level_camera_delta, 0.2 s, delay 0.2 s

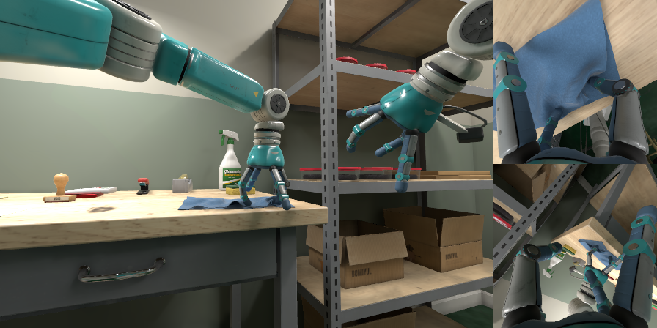R 232 -47 405, -30 60 74, -95 -11 -30, 53, tips 0 -33 123, 96 0 109, 0 33 124, -96 0 109. L 40 62 489, -5 99 9, 93 1 37, 61, tips 0 38 123, 96 0 109, 0 -37 123, -96 0 109. Camera 975, 0 -5 100, 100 0 0

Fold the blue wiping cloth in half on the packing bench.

R500500500500500500501t500499500i500500500m500500500r500500500 L504500500500503500484t500499500i499500501m500504499r502500501
